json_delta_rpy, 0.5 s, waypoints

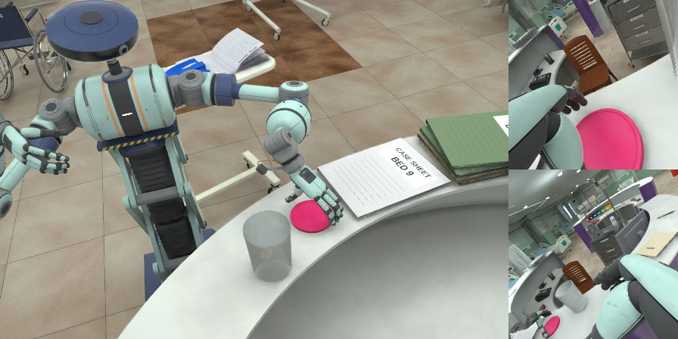R 469 -103 1425, -11 90 -41, 99 10 -4, 96, tips 15 -12 123, 21 106 124, 4 106 125, -13 107 122. L 588 470 1120, 1 0 -100, -78 -63 0, 96, tips 15 29 113, 21 -121 114, 4 -123 114, -12 -124 111. Camera 1394 244 2011, -76 8 -65, 21 97 -12

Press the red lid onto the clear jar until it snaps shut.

{"right": {"position": {"x": -0.7, "y": -0.1, "z": 0.2}, "rotation": {"roll": 0.0, "pitch": -0.1, "yaw": 0.0}}, "left": {"position": {"x": -0.3, "y": -2.1, "z": -14.0}, "thumb": {"thumb_x": 0.0, "thumb_y": 0.4, "thumb_z": 0.3}, "index": {"index_x": 0.0, "index_y": -1.6, "index_z": -0.8}, "middle": {"middle_x": 0.0, "middle_y": -0.7, "middle_z": -0.3}, "ring": {"ring_x": -0.1, "ring_y": -0.3, "ring_z": -0.4}}}
